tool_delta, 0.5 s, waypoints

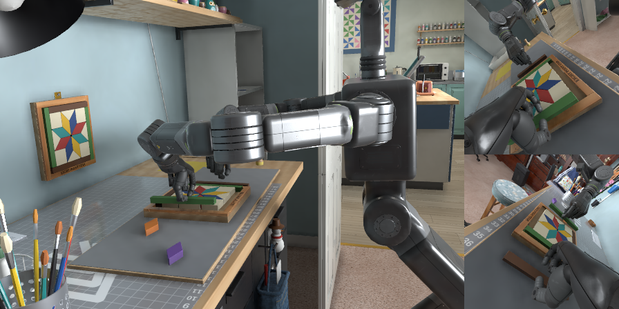R -43 388 1364, -1 100 0, -30 0 -95, 14, tips 17 27 107, 17 67 108, 6 44 74, -10 40 66, -21 39 60. L -142 370 1096, 3 100 -1, -28 0 -96, 6, tips 18 -32 106, 19 -62 108, 6 -45 63, -10 -42 56, -22 -42 51. Base. Camera 1302, -1 22 98, 100 4 0

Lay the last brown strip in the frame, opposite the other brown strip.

R500501524499501501499t500501500i500499500m500500500r500500499l500500499 L501494513500496500494t500492495i501510495m500500500r500500500l501500500 B499501500
